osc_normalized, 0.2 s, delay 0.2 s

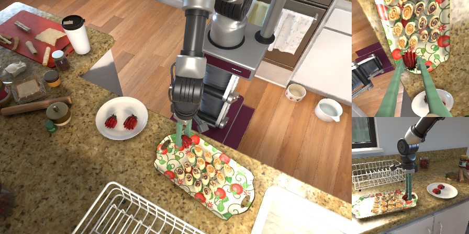R 582 67 65, 1 -1 -100, 99 -16 1, 35. Camera 960 234 826, -48 -25 -84, -48 88 1

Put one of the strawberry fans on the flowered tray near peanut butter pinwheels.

[0.008, -0.007, -0.061, 0.000, 0.000, 0.000, 0.27]
